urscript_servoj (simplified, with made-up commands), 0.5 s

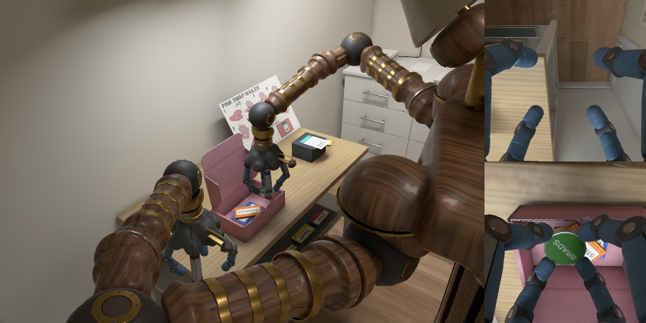R joints 32 107 -100 115 100 -74 34, 582 -44 934, 2 0 -100, 68 73 1, 46, tips 0 -33 179, 33 0 178, 0 32 179, -32 0 179. L joints 80 108 -90 135 103 -77 8, 473 352 977, 0 0 -100, -70 71 0, 93, tips 0 56 179, 56 0 179, 0 -56 179, -56 0 179. Torso joints 225. Base. Camera -57 696 1683, 60 -59 -54, -74 -66 -10
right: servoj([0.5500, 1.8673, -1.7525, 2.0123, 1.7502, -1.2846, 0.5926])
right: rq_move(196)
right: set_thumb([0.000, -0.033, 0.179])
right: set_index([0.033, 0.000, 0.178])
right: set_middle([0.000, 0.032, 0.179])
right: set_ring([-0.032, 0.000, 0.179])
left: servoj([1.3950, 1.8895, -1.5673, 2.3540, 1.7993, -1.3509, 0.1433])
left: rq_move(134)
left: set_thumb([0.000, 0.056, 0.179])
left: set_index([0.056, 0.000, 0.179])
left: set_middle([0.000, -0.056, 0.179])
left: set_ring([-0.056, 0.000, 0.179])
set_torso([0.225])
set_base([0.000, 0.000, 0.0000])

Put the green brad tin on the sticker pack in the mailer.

right: servoj([0.4299, 1.7731, -1.8515, 1.8306, 1.6462, -1.2377, 0.5567])
right: rq_move(215)
right: set_thumb([0.000, -0.025, 0.176])
right: set_index([0.022, -0.001, 0.174])
right: set_middle([-0.001, 0.018, 0.173])
right: set_ring([-0.020, 0.000, 0.174])
left: servoj([1.3959, 1.8901, -1.5651, 2.3553, 1.8013, -1.3507, 0.1439])
left: set_middle([0.000, -0.056, 0.180])
set_base([0.000, 0.000, 0.0003])
